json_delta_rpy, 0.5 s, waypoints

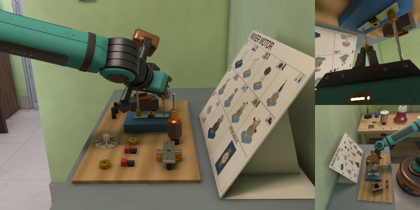R 750 306 107, 47 67 -58, -82 57 0, 12. Camera 691 -532 379, 5 94 -34, 100 -6 -3

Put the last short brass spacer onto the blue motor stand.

{"arm": {"position": {"x": 0.2, "y": -0.8, "z": -47.8}, "rotation": {"roll": -0.6, "pitch": 0.2, "yaw": -0.4}, "grip": 0.21}}
